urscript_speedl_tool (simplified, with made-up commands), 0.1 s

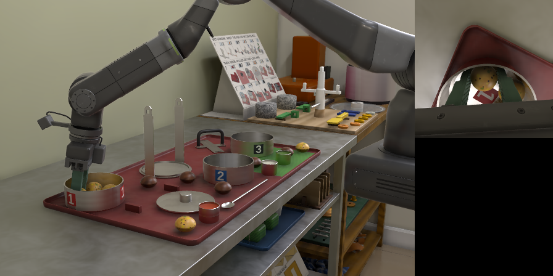R -280 380 1032, -17 99 0, -1 0 100, 39. Base. Camera 406, 0 24 97, 100 0 0

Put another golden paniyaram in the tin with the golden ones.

speedl(in_tool([0.000, 0.000, 0.000, 0.00, 0.00, 0.00]), a=5)
rq_move(156)
set_base([0.000, 0.000, 0.00])
